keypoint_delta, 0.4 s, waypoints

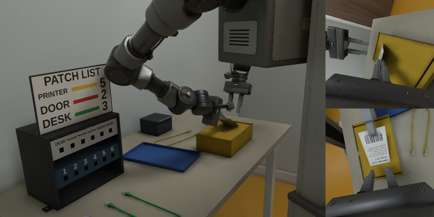R 299 364 1252, -23 93 -30, -81 0 59, 30. L 226 369 1158, 51 50 70, -30 86 -41, 0. Base. Camera 501, -1 27 96, 100 4 0

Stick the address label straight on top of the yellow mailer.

R478525470501500500501500500 L492532489500500499500500499 B500500500
